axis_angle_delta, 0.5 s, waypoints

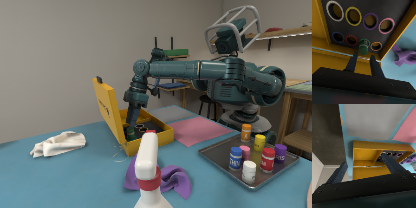R 466 -185 167, 46 21 -86, -43 90 0, 100. L 654 95 97, 34 3 -94, -7 100 0, 35. Base. Camera 792 669 338, -38 -88 -29, -91 41 -6

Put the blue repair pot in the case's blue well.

right position: 0.0 0.0 0.0
left position: -5.5 7.2 1.4; rotation: 0.06 -0.14 0.99 7.9; gripper: 4.0
base: 0.0 0.0 0.0
